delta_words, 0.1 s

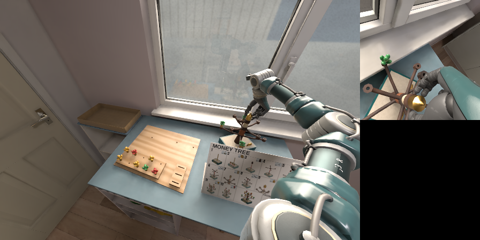R 403 427 550, -32 95 -3, 94 32 9, 34, tips 15 23 124, 24 72 125, 6 72 125, -10 40 66, -21 39 59. Base. Head -30 40. Camera 1617, 0 64 76, 100 0 0

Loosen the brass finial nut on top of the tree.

R down 1 near 1 close 4t500503500i500495500m500495500r499500500l500500500 B500500500
